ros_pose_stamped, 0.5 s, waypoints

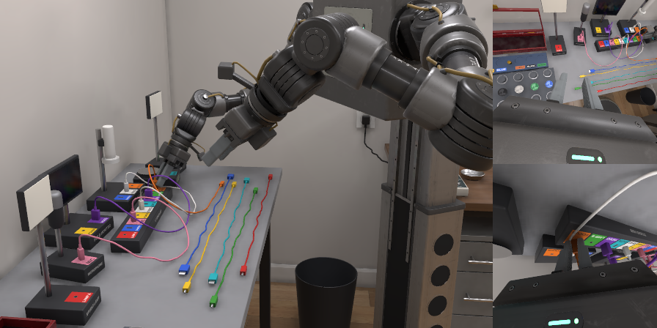R 510 -444 56, 57 13 -81, -23 97 0, 12. L 538 271 347, 46 -55 -70, -77 -64 0, 30. Base. Camera 802 1149 625, -33 -89 -31, -94 35 -2
right_pose: {position: {x: 0.5098, y: -0.4437, z: 0.0563}, orientation: {x: -0.109, y: 0.946, z: 0.035, w: 0.305}}
right_gripper: {position: 0.0118}
left_pose: {position: {x: 0.5382, y: 0.2706, z: 0.3467}, orientation: {x: 0.836, y: -0.390, z: 0.348, w: 0.163}}
left_gripper: {position: 0.0297}
base: {forward: 0.0000, left: 0.0000, turn_left: 0.000}

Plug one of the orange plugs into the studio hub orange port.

right_pose: {position: {x: 0.5098, y: -0.4437, z: 0.0562}, orientation: {x: -0.109, y: 0.946, z: 0.035, w: 0.305}}
right_gripper: {position: 0.0268}
left_pose: {position: {x: 0.5380, y: 0.2708, z: 0.3466}, orientation: {x: 0.836, y: -0.390, z: 0.348, w: 0.163}}
